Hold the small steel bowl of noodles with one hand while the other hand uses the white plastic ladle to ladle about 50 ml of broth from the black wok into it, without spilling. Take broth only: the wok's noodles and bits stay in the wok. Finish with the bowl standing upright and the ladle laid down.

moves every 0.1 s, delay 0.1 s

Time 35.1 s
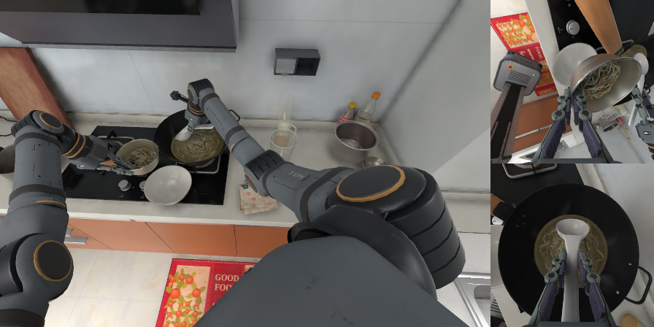C552 R445639405470590531545485588020e511601320 L406629345536591520516472595003e424576260

R489511501498501491500
R499509498498501493500
R508507495497501493500
R515508493497501493500
R517507493496501493500
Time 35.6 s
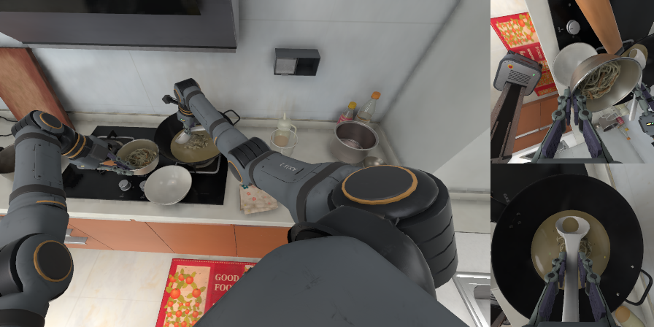C552 R442643406480594529544482588020e501592323 L406629345536591520516472595003e424576261

R518506493496501493500
R518504493497501494500
R517503493497501494500
R515502493498501495500
R511500495
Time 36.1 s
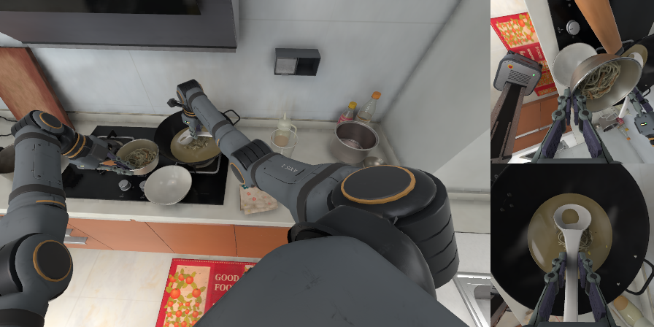C552 R449645404488596525544482588020e503593322 L406629345536591520516472595003e424576260

hold
hold
hold
hold
R501491498
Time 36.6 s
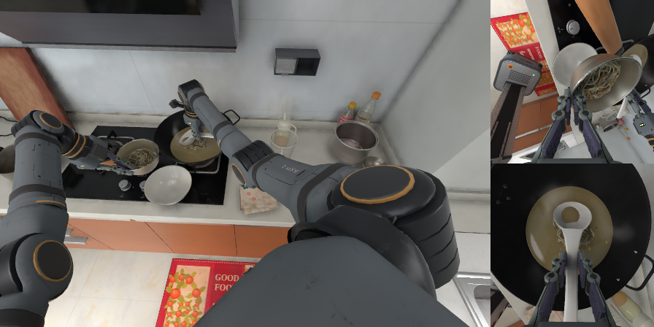C552 R451646403490596525543482588020e504594322 L406629345536591520516472595003e424576260

R502484498500501501500
R505484498501501508500
R508489498503501515500
R511498498504501521500
R512502498505501524500
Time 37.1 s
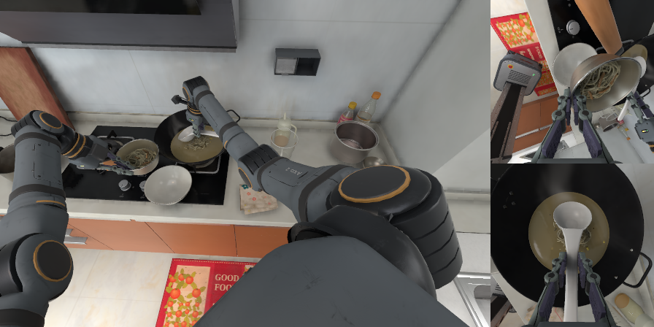C552 R452642403482595526546485587020e508597321 L406629345536591520516472595003e424576260

R512505498505501525500
R512506497505500525500
R511506497505500525500
R511507497505501524500
R509510498504501520500
